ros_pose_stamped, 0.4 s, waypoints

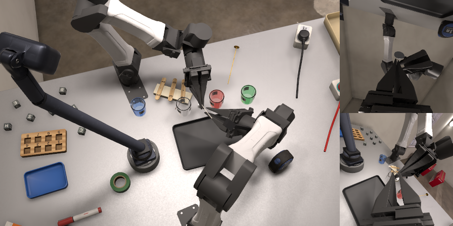R 216 -20 199, -47 84 -27, 59 52 62, 12. L 214 25 160, -24 -97 -11, 97 -24 -3, 2. Camera -25 -482 1280, 11 42 -90, 92 -39 -6
right_pose: {position: {x: 0.2162, y: -0.0199, z: 0.1993}, orientation: {x: -0.144, y: -0.782, z: -0.468, w: 0.385}}
right_gripper: {position: 0.0121}
left_pose: {position: {x: 0.2136, y: 0.0253, z: 0.1599}, orientation: {x: 0.578, y: 0.468, z: -0.533, w: 0.403}}
left_gripper: {position: 0.0018}

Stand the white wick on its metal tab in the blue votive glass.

right_pose: {position: {x: 0.2130, y: -0.0178, z: 0.1999}, orientation: {x: -0.143, y: -0.785, z: -0.468, w: 0.380}}
left_pose: {position: {x: 0.2137, y: 0.0253, z: 0.1597}, orientation: {x: 0.578, y: 0.469, z: -0.533, w: 0.403}}
left_gripper: {position: 0.0016}
